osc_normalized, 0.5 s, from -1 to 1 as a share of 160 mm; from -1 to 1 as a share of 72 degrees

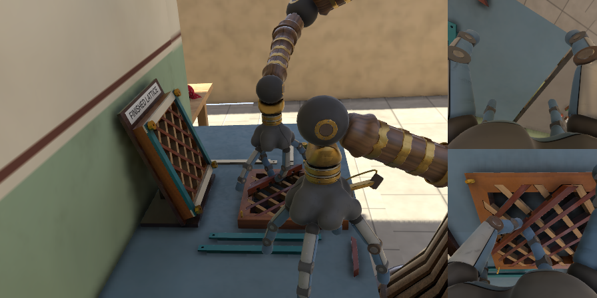R 587 27 59, -1 0 -100, -69 72 1, 6, tips 0 -13 178, 140 0 161, 0 13 178, -141 0 160. L 479 562 169, 0 0 -100, -94 34 0, 195, tips 0 110 179, 110 0 179, 0 -110 179, -110 0 179. Base. Camera 527 1216 713, 16 -89 -42, -99 -14 -9

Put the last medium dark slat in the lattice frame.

[-0.005, 0.002, -0.059, 0.000, 0.000, 0.000, 1.00, 0.000, 0.000, 0.000, 0.000, 0.000, 0.000, 0.000, 0.000, 0.000, 0.000, 0.000, 0.000, 0.000, 0.000, 0.000, 0.000, 0.000, 0.000, -1.00, 0.000, 0.000, 0.000, 0.000, 0.000, 0.000, 0.000, 0.000, 0.000, 0.000, 0.000, 0.000, 0.000, 0.000, 0.000]
